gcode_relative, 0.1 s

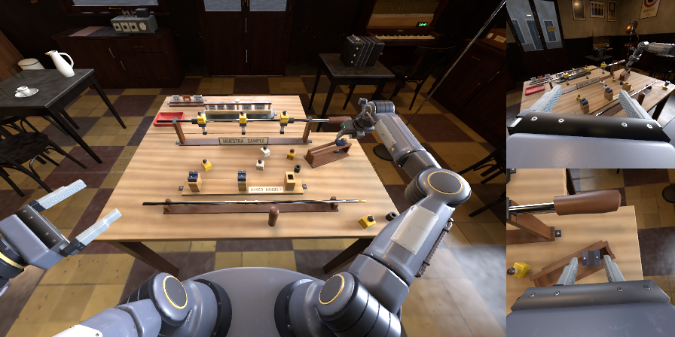R 703 -425 127, 47 1 -88, 2 -100 0, 48. L 248 338 332, 85 -52 -12, -53 -84 -14, 110. Base. Head 0 50. Camera 49 -1 675, 64 0 -77, 0 -100 0

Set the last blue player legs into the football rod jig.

T1 G91 G1 X1.5 Y0.3 Z-5.5
